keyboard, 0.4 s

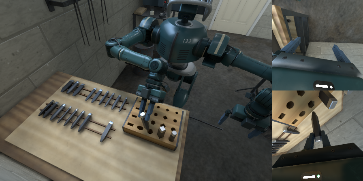R 40 485 299, -26 71 -66, 73 -31 -62, 25. L 446 550 279, 0 100 0, 85 0 -53, 110. Base. Camera 664, 1 74 67, 100 -1 0

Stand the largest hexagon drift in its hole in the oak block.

R> d31 f4 s9 i5 q16 j15 x25
